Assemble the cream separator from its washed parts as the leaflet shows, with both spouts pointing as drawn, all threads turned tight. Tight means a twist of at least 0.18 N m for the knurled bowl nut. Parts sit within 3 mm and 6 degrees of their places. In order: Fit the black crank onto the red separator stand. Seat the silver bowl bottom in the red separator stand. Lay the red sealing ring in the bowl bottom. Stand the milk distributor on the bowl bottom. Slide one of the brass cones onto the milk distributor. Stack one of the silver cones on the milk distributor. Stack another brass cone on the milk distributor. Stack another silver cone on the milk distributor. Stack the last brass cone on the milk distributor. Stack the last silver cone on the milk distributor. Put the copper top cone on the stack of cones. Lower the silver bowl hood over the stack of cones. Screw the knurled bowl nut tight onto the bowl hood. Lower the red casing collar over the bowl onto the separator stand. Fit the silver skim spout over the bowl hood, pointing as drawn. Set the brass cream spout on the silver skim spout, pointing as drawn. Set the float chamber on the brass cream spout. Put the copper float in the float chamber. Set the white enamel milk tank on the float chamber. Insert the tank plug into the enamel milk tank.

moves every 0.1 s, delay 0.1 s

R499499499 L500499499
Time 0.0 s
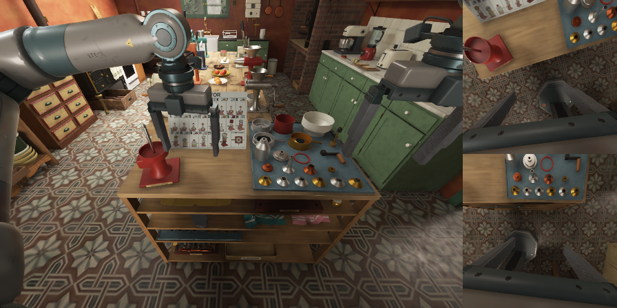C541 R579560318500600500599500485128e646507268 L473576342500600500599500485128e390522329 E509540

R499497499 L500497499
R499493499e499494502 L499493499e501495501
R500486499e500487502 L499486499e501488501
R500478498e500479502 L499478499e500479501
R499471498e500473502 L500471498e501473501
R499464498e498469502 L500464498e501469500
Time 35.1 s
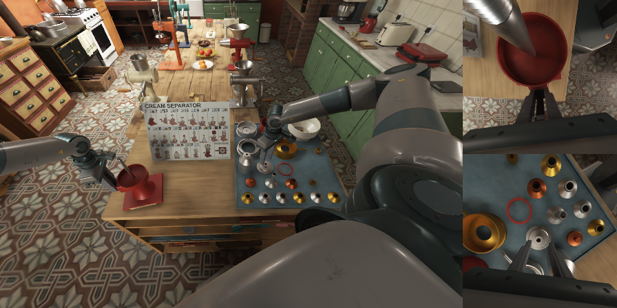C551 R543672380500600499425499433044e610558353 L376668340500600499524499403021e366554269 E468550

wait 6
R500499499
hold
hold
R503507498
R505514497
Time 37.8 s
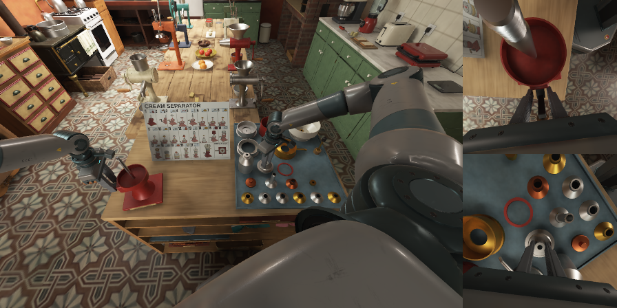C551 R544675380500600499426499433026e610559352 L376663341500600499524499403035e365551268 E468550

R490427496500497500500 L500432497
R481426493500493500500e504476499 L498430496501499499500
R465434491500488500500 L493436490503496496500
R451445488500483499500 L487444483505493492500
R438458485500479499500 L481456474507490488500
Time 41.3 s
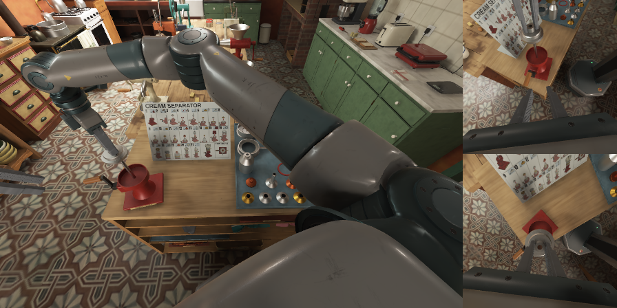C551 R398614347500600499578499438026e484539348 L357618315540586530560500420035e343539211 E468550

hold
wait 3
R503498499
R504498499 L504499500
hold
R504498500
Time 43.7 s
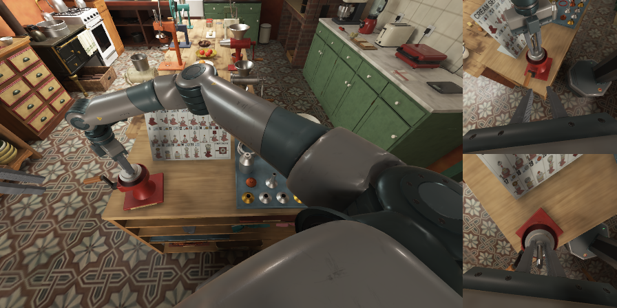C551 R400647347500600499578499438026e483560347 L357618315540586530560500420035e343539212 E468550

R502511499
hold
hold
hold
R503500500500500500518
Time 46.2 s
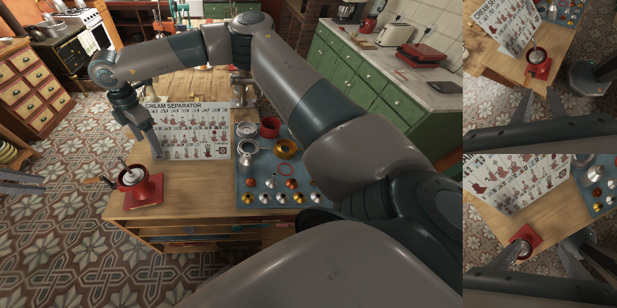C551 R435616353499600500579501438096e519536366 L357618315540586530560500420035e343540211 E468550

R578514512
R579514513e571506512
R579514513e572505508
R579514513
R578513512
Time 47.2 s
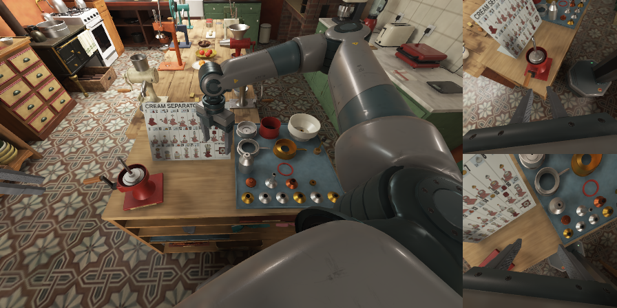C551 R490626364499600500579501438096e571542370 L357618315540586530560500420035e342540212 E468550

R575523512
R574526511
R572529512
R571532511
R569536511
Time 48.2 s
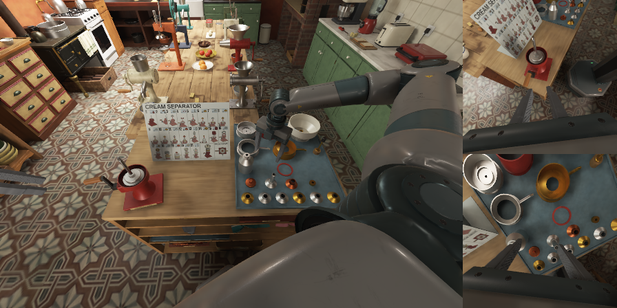C551 R546654374500600499579500438096e620555346 L357619315540586530560500420035e342540212 E468550

R561548510
R559548510
R551547508
R540544506
R525535504e496506504
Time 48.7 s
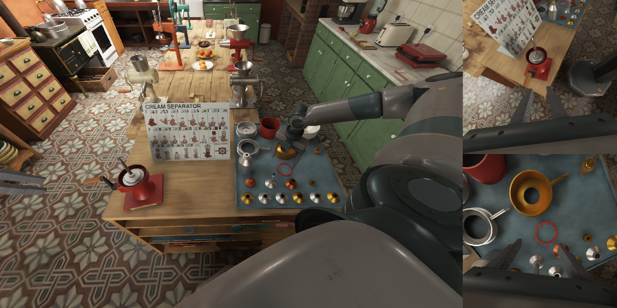C551 R566673378500600499579500438096e626558340 L357619315540587530560500420035e342540212 E468550

R514525501
R506515500
hold
R501503499
hold
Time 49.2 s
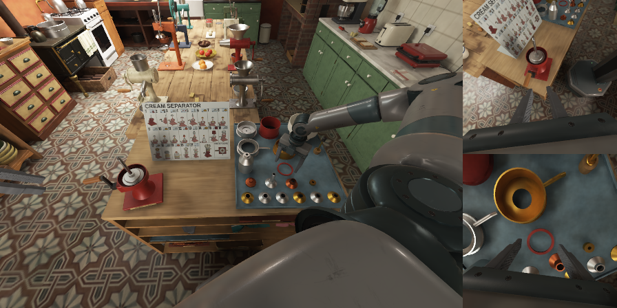C551 R570679378500600500579500438096e625558341 L357618315540587530560500420035e342540212 E468550

hold
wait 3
R498499499
hold
hold
hold
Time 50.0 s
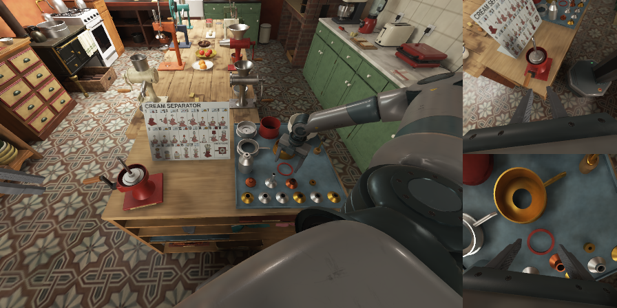C551 R570680379500600500579500438096e625558341 L357618315540587530560500420035e342540212 E468550

hold
R501508499
R501515498
R502519498
R501518498
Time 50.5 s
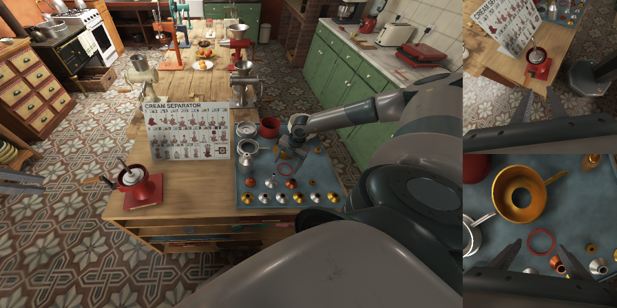C551 R570682379500600500579500438096e624559342 L357618315540587530560500420035e342540212 E468550

R501512499
R501508499
hold
hold
hold
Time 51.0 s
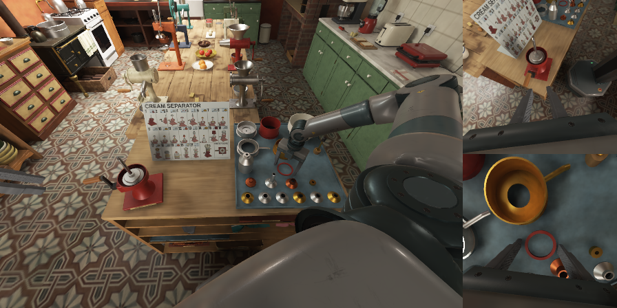C551 R570687378500600500579500438096e622561344 L357618315540587530560500420035e342540212 E468550

R500499499500500500460
R500499499500500500460
R500499499500500500460
R500499499500500500490
R500497499500500500490
R499487499500500500490
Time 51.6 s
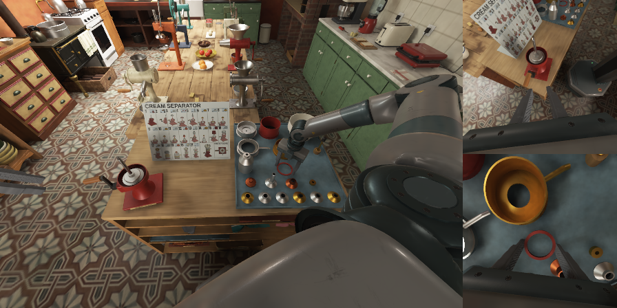C551 R570687378500600500579500438081e622561344 L357618315540587530560500420035e342540212 E468550

R495473498
R486457496500499500500
R475447494500498500500
R462444492500497500500
R452447490500497500500e489488512
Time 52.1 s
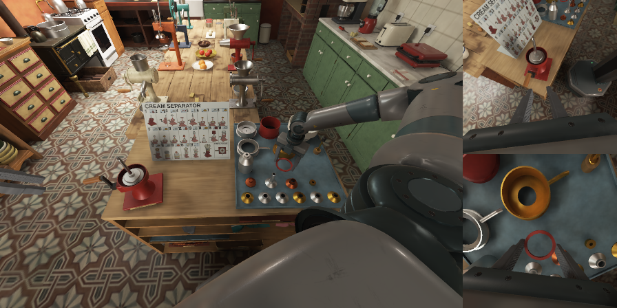C551 R564672377500600500580500439081e625557341 L357618315540587530560500420035e342540212 E468550

R445450489500496500500
R442452489500496500500
R441453488500496500500
R441454488500496500500
R440456487500496500500
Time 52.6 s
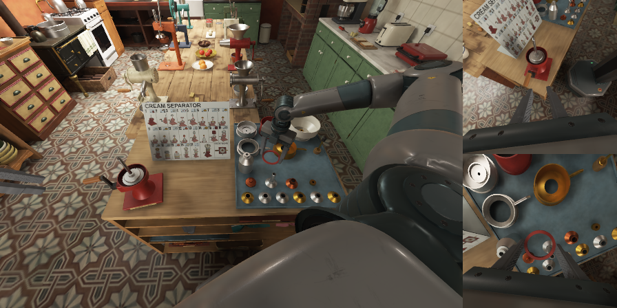C551 R542654373500600500582500443081e617553349 L357618315540587530560500420035e342540212 E468550

R438458487499496500500
R436461487499496500500e450486534
R434464487499496500500e443484533
R432468487500496500500
R431470486500496500500
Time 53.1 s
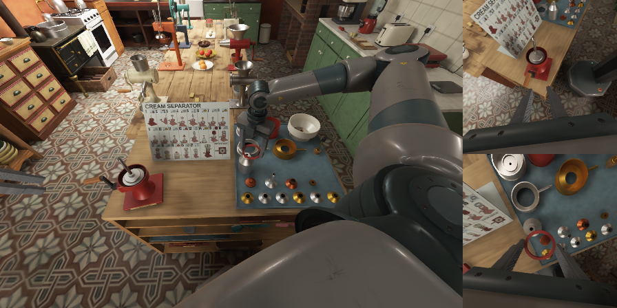C551 R520641369500600500585499447081e603550358 L357618315540587530560500420035e342540212 E468550

R431473486500496500500
R430476486500496500500
R429479486500496501500e428487520
R428482485500495501500
R427484485
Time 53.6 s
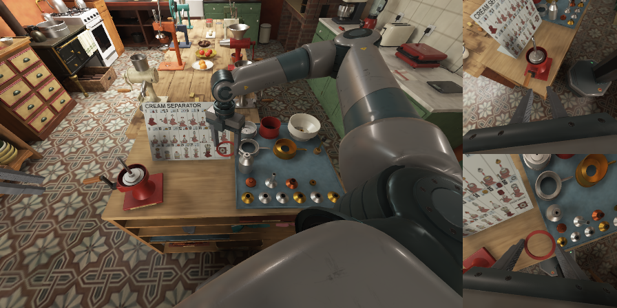C551 R493631364501600500588499452081e578544368 L357618315540587530560500420035e342539212 E468550

R427484485500496501500
R428486485500496500500
R428486486500496501500
R427486485500496501500
R428486486501496501500e427495494
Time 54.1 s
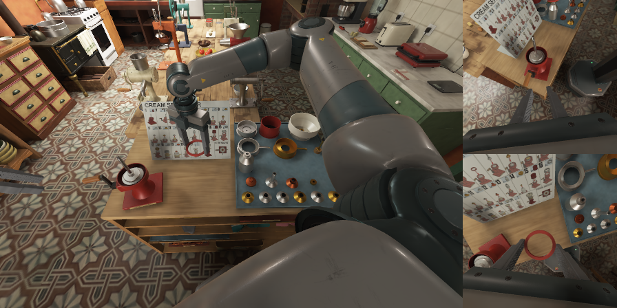C551 R465624359501600499590499457081e550540372 L357617315540586530560500420035e343539211 E468550

R428486485501496501500e427495490
R428486486501496501500e428494486
R428487486500496501500
R427486486500496501500
R428485486500496501500
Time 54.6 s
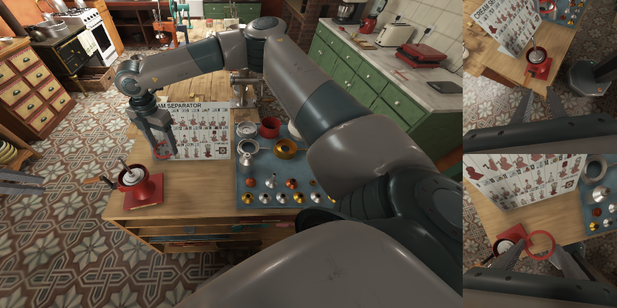C551 R437621354501600499592499462081e522539368 L357618315540586530560500420035e343540212 E468550

R428486486501496501500
R429486486501496501500
R431487486501496501500
R441495488501496501500
R453504490
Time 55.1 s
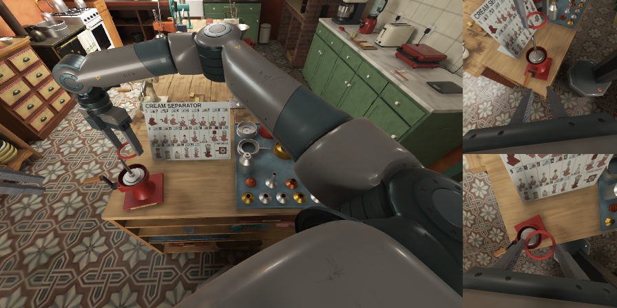C551 R409616349501600499594499467081e496539357 L357618315540586530560500420035e343540212 E468550

R471510494
R485512497500499501500
R495509500
R500506500
hold
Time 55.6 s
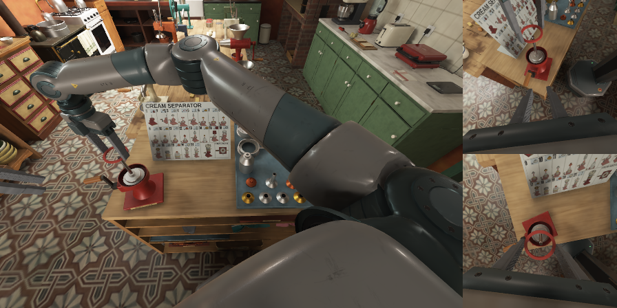C551 R399619347500600500595499469081e484543349 L357618315540586530560500420035e343539212 E468550

hold
hold
hold
hold
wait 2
R503499499
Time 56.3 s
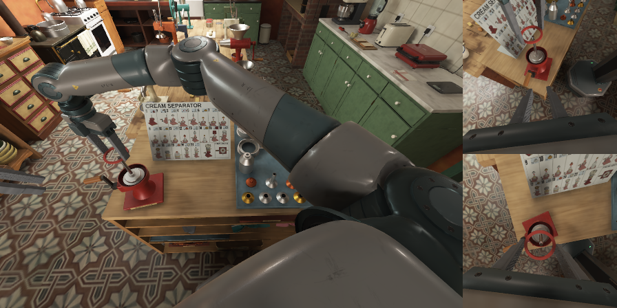C551 R399620347500600500595500469081e484543349 L357618315540586530560500420035e343540212 E468550

R504499499
hold
hold
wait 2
R502511499
R503525498
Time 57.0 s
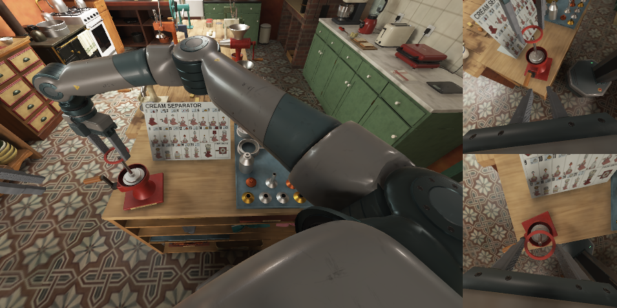C551 R399620347500600500595500469081e484543349 L357618315540586530560500420035e343540212 E468550

R503543498
R503555498
R502562499
R502563499
R502555499
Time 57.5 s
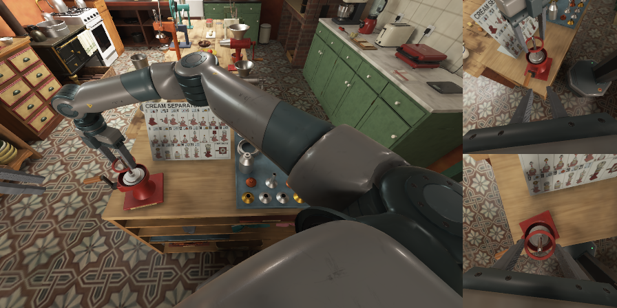C551 R399635347501600499595499469081e484552349 L357618315540586530560500420035e343540212 E468550

R502543499
R502530500
R502520500
R502513499
R502507499
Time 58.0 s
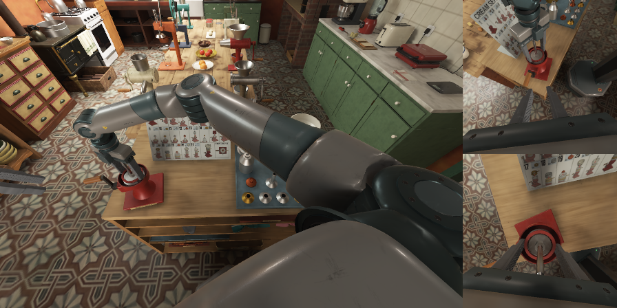C551 R400652347500600500595500469081e482563347 L357618315540586530560500420035e343540212 E468550

hold
hold
hold
R501500500
hold
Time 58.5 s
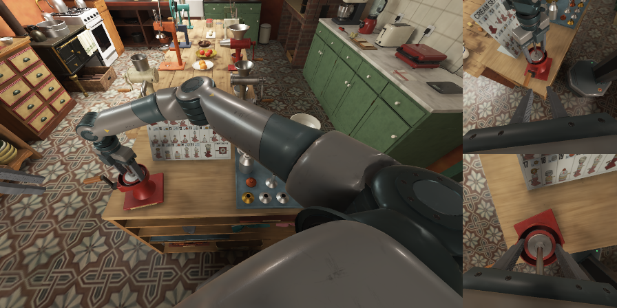C551 R400654347500600500595500469081e482564346 L357618315540586530560500420035e343540212 E468550

hold
R502499499500500500510
R502499499500500500504
R502497499
R502487499
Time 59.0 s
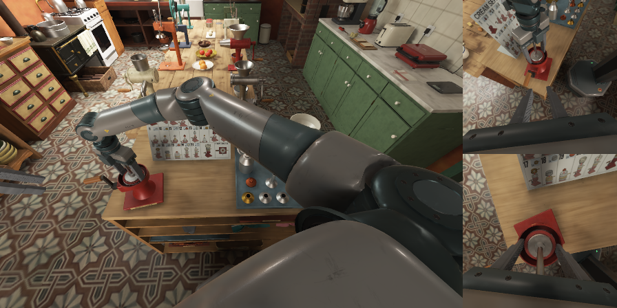C551 R400654347500600500595499469084e482564346 L357618315540586530560500420035e343540212 E468550

R502473499
R502452499
R502435499e502462505
R502428499e502457504
R503426500e502455502
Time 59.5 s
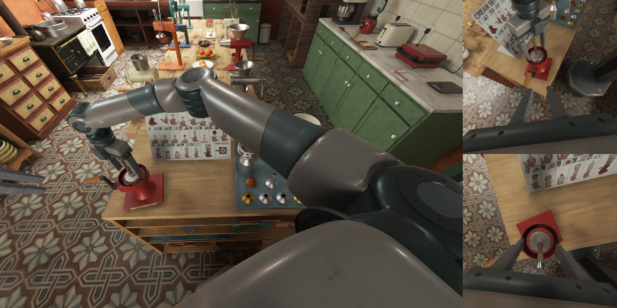C551 R400644346500600500595500469085e483557348 L357618315540586530560500420035e343539212 E468550

R505428500
R511435500500500500460
R527454501500500500460
R544475502500500500460
R560495504
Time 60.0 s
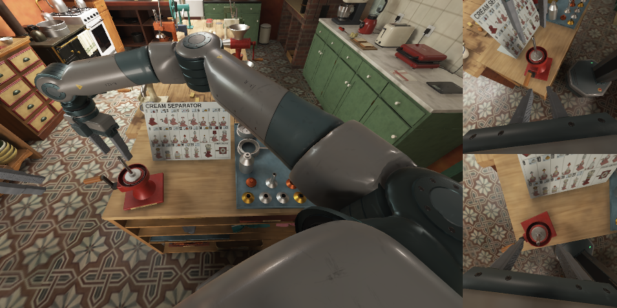C551 R403617347500600500595500469085e491539353 L357618315540586530560500420035e343540212 E468550

R569509505499500500460
R573517505
R574520505
R574521504
R575521504500500499500
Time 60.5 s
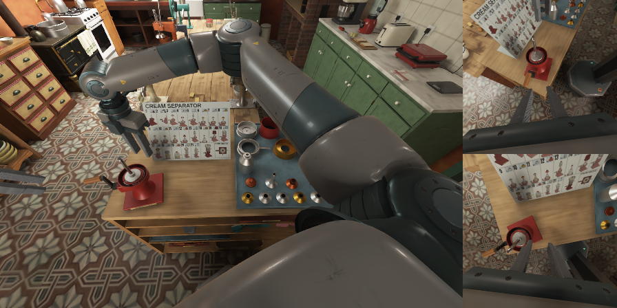C551 R426620349499600500595501469040e509539363 L357618315540586530560500420035e343540212 E468550

R575521503
R575521504e562507514
R575521504
R575521504
R574521504
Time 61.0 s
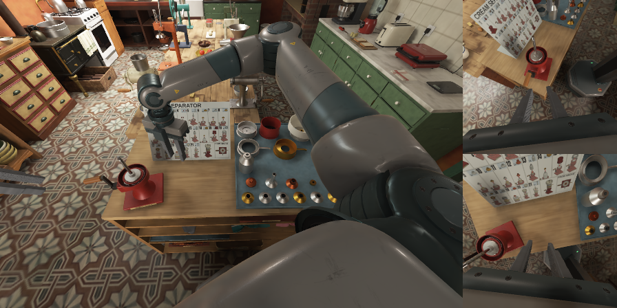C551 R456629351500600501595501469040e540543371 L357618315540586530560500420035e343540212 E468550

R575521504
R574521504
R574521504e569511494
R574521504e569511489 Le500502505
R574520504e571510487
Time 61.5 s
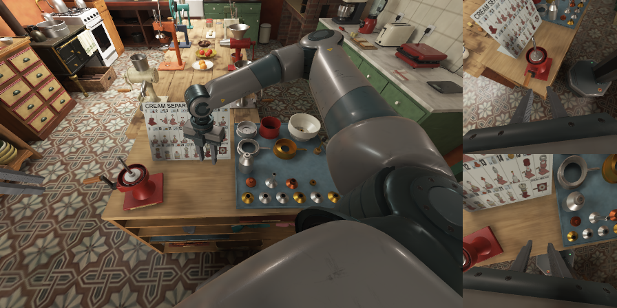C551 R481636353500600500595500469040e562546372 L357618315540586530560500420035e342540212 E468550

R574520504e570510483
R574521504e571510478
R574521504e569510474
R573520504e568509470
R573521504e567508466
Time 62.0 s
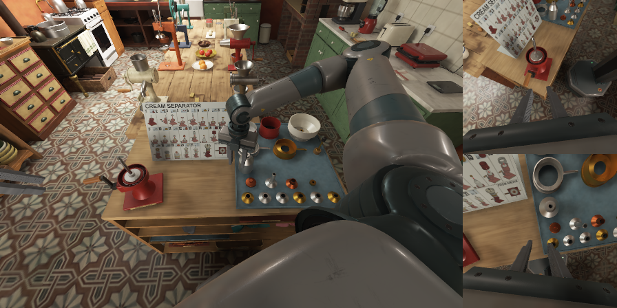C551 R509645355500600500595500469040e590550365 L357618315540586530560500420035e342540212 E468550

R574521503
R574521504
R571522504
R561525503
R547527502
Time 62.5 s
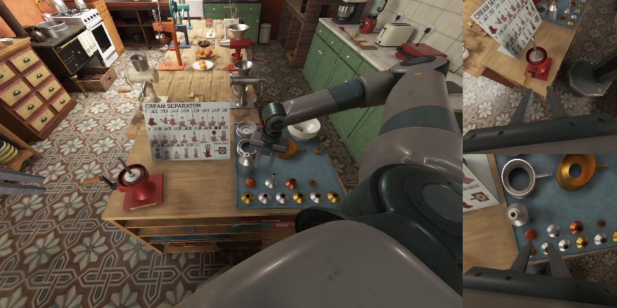C551 R537653357500600500595500469040e616554350 L357618315540586530560500420035e342540212 E468550

R529524501
R516519500
R507512500
R502507500
R501503499
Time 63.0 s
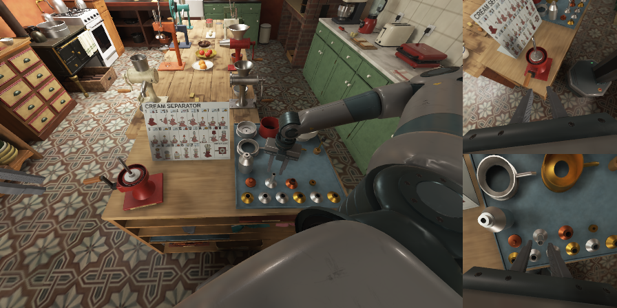C551 R549662358500600500595500469040e623556343 L357618315540586530560500420035e342540212 E468550

hold
hold
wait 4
R498499499
hold
hold
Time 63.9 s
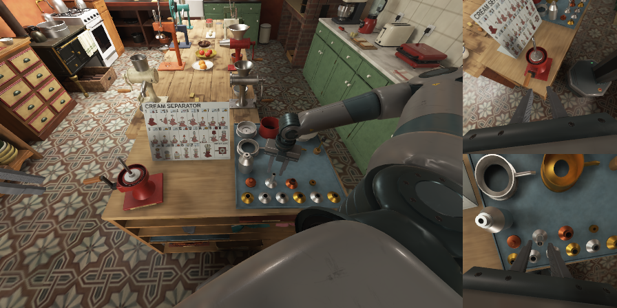C551 R549663358500600500595500469040e623556343 L357618315540586530560500420035e342540212 E468550

hold
hold
R501511498
R501521498
R501527498
